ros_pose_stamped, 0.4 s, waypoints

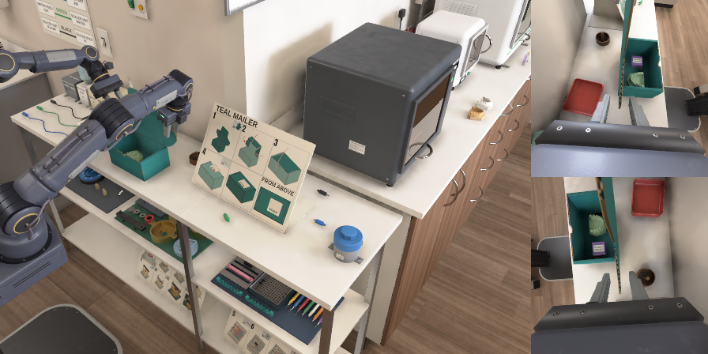R 655 -140 1030, 0 34 -94, 100 0 0, 34. L 653 142 1023, 0 -65 -76, -100 0 0, 34. Base. Camera -254 -1287 1937, 62 49 -62, 62 -79 -1
right_pose: {position: {x: 0.6548, y: -0.1396, z: 1.0298}, orientation: {x: -0.695, y: -0.698, z: -0.123, w: 0.121}}
right_gripper: {position: 0.0338}
left_pose: {position: {x: 0.6531, y: 0.1422, z: 1.0228}, orientation: {x: 0.664, y: -0.664, z: 0.242, w: 0.244}}
left_gripper: {position: 0.0339}
base: {forward: 0.0000, left: 0.0000, turn_left: 0.000}

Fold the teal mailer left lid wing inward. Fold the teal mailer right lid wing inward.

right_pose: {position: {x: 0.6544, y: -0.1392, z: 1.0263}, orientation: {x: -0.695, y: -0.698, z: -0.123, w: 0.120}}
right_gripper: {position: 0.0000}
left_pose: {position: {x: 0.6528, y: 0.1397, z: 1.0204}, orientation: {x: 0.666, y: -0.663, z: 0.242, w: 0.242}}
left_gripper: {position: 0.0000}
base: {forward: 0.0001, left: -0.0001, turn_left: 0.000}
